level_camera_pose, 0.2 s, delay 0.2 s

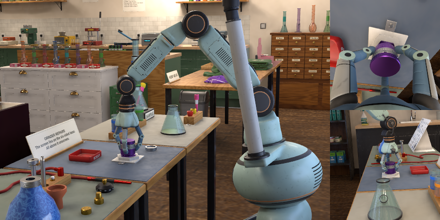R -153 494 1824, 0 100 -1, 80 0 -60, 50, tips 0 -32 145, 29 16 146, -29 17 146. Base. Camera 539, 0 18 98, 100 1 0
R462623706500600499580500440050t500500500i500500500m500500500 B500500500

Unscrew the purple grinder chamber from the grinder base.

R462623706500600499597500476060t500495500i504503500m495502500
